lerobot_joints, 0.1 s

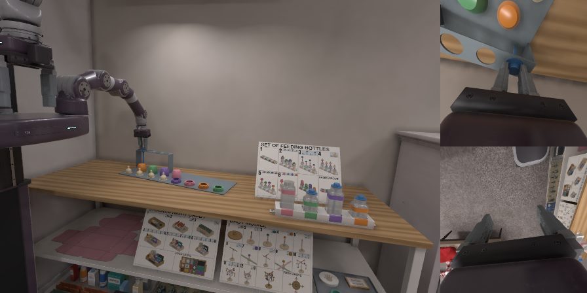R joints 12 -9 19 116 0 54 -12, 330 -247 440, 0 0 -100, 0 100 0, 94. L joints 89 72 13 45 0 42 0, 70 764 148, 0 14 -99, -100 2 0, 24. Torso joints 864. Base. Camera 826 -690 455, -16 97 -17, 98 17 5
{"right_j1.pos": 12.5, "right_j2.pos": -9.1, "right_j3.pos": 19.4, "right_j4.pos": 115.6, "right_j5.pos": 0.0, "right_j6.pos": 54.1, "right_j7.pos": -12.4, "right_grip.pos": 100, "left_j1.pos": 89.0, "left_j2.pos": 71.9, "left_j3.pos": 13.1, "left_j4.pos": 44.5, "left_j5.pos": 0.1, "left_j6.pos": 42.4, "left_j7.pos": 0.0, "left_grip.pos": 25, "t1.pos": 864.5, "forward.pos": 0.0, "left.pos": 0.0, "turn_left.pos": 0.0}

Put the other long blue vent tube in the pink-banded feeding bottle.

{"right_j1.pos": 12.6, "right_j2.pos": -9.1, "right_j3.pos": 19.5, "right_j4.pos": 115.6, "right_j5.pos": 0.0, "right_j6.pos": 54.0, "right_j7.pos": -12.6, "right_grip.pos": 100, "left_j1.pos": 89.1, "left_j2.pos": 69.1, "left_j3.pos": 13.5, "left_j4.pos": 46.3, "left_j5.pos": 0.1, "left_j6.pos": 43.1, "left_j7.pos": 0.0, "left_grip.pos": 22, "t1.pos": 864.6, "forward.pos": -0.1, "left.pos": 0.0, "turn_left.pos": 0.0}
